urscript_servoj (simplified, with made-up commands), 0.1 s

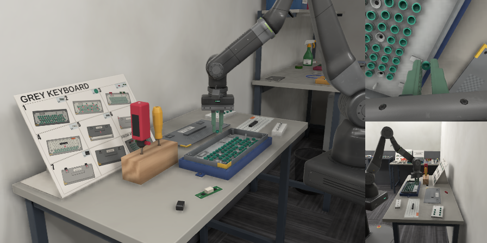R joints -42 35 95 0 51 86, 441 250 75, 0 -1 -100, 70 72 0, 12. Torso joints 424. Base. Camera -374 1085 448, 74 -61 -28, -64 -77 -2
servoj([-0.7258, 0.6052, 1.6530, -0.0060, 0.8842, 1.5032])
rq_move(228)
set_torso([0.424])
set_base([0.000, 0.000, 0.0000])

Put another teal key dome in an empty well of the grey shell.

servoj([-0.8491, 0.5949, 1.6908, 0.0015, 0.8572, 1.6214])
rq_move(232)
set_base([0.000, 0.000, 0.0005])
